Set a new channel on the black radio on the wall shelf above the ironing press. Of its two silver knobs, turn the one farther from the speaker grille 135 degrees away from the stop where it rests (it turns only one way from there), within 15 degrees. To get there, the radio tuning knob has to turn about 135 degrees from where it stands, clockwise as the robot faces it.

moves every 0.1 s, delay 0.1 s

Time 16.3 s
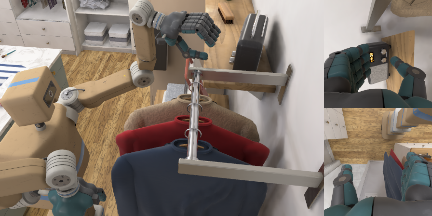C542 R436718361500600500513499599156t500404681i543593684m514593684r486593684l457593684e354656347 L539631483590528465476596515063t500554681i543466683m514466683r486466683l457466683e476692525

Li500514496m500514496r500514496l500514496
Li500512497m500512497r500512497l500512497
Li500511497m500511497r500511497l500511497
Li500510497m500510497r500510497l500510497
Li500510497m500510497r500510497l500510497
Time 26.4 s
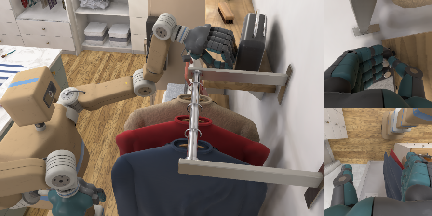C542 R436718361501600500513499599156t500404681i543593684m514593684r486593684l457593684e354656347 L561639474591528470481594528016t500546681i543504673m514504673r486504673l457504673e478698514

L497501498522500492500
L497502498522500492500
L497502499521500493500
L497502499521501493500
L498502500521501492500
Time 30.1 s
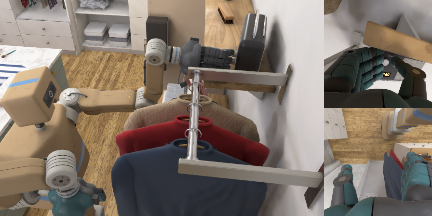C542 R436718361500600501513499599156t500404681i543593684m514593684r486593684l457593684e353656347 L557644471599512490505532595023t500554681i543506671m514506671r486506671l457506671e481714504

L460485515487499505500
L462483515487499505500i500499500m500499500r500499500l500499500
L469482513488500504500
L477483511490500504500
L485486509492500503500
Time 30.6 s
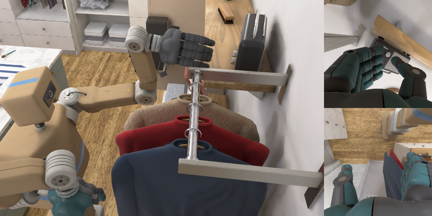C542 R436718361501600501513499599156t500404681i543593684m514593684r486593684l457593684e354656347 L539638478598516488502552585024t500554681i543505673m514505673r486505673l457505673e480705511

L489489507495500502500
L494493505497500501500
L496496502
hold
hold
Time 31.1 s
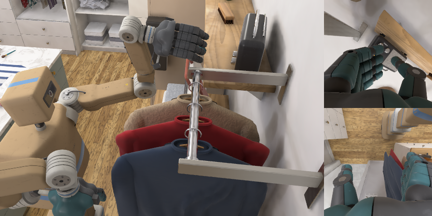C542 R436718361500600500513499599156t500404681i543593684m514593684r486593684l457593684e354656347 L535634480597519486500560580024t500554681i543505672m514505672r486505672l457505672e479700513

hold
hold
hold
hold
hold
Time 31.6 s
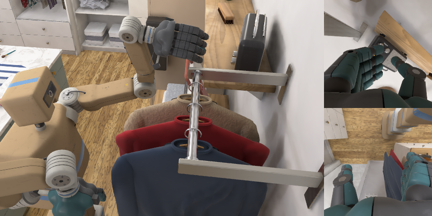C542 R436718361501600500513499599156t500404681i543593684m514593684r486593684l457593684e354656347 L535634480597519486500560580024t500554681i543505672m514505672r486505672l457505672e479700513

hold
hold
hold
hold
hold
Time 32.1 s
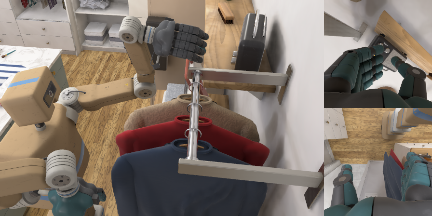C542 R436718361501600500513499599156t500404681i543593684m514593684r486593684l457593684e354656347 L535634480597519486500559580024t500554681i543505672m514505672r486505672l457505672e479700513

done
